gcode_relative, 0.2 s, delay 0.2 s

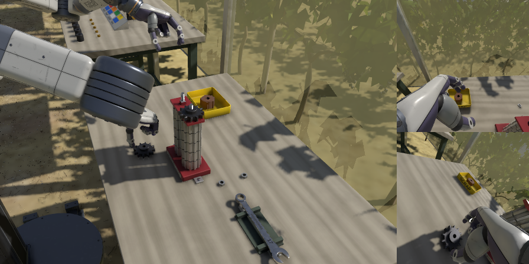R 431 -98 58, 0 0 -100, 92 39 0, 46, tips 15 5 124, 15 88 126, 6 43 74, -10 41 66, -22 39 60. L 576 40 292, 15 -55 -82, -96 -26 0, 69, tips 15 -5 124, 24 -89 126, 6 -89 125, -10 -40 66, -21 -39 59. Base. Camera 274 -877 677, 32 73 -61, 92 -40 1

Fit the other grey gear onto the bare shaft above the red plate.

T1 G91 G1 X0.2 Y1.2 Z-23.0 A0.0 B0.0 C0.5 S46.1
T2 G91 G1 X0.0 Y0.0 Z0.0 A0.0 B0.0 C0.0 S68.4
